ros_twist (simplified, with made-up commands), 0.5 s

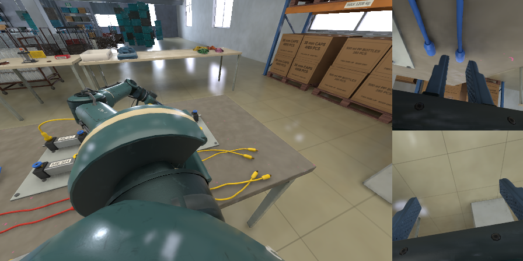R 335 -471 266, 34 0 -94, 0 100 0, 110. L 143 795 30, 70 5 -72, -6 100 0, 25. Base. Head 68 39. Camera 62 79 418, 29 72 -63, 93 -38 0

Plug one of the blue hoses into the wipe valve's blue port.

right_twist: {linear: {x: 0.000, y: 0.000, z: 0.000}, angular: {x: 0.00, y: 0.00, z: 0.00}}
right_gripper: {position: 0.110}
left_twist: {linear: {x: 0.005, y: 0.000, z: -0.027}, angular: {x: 0.00, y: -0.01, z: 0.00}}
left_gripper: {position: 0.025}
cmd_vel: {linear: {x: 0.000, y: 0.000}, angular: {z: 0.000}}
head: {pan: 0.00, tilt: 0.00}
